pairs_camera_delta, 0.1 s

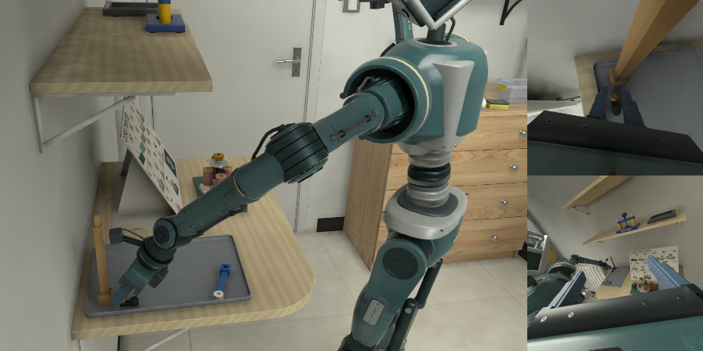R 279 -535 1526, -76 31 -57, -64 -24 73, 110. L -297 247 1070, -60 67 44, 20 -41 89, 26. Base. Camera 729, 4 -90 -43

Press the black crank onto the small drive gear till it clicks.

R: position x=+0 y=+0 z=+0 | L: position x=+0 y=+0 z=+0 | base forward=+0 left=+0 turn_left=+0.0
